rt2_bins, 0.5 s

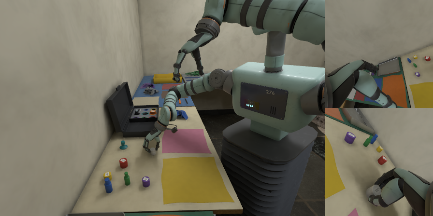R 489 -309 28, 1 0 -100, 97 -25 0, 26, tips 13 19 104, 18 57 105, 4 57 105. L 497 -39 448, 0 0 -100, -100 0 0, 81, tips 13 10 103, 18 -89 104, 3 -90 105. Base. Camera 836 326 548, -51 -77 -38, -82 56 -4

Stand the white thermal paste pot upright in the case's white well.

0 128 128 128 128 128 128 232 129 136 127 128 123 127 128 127 128 128 128 128 128 128 128 0 128 128 128 128 128 128 128 128 128 128 128 128
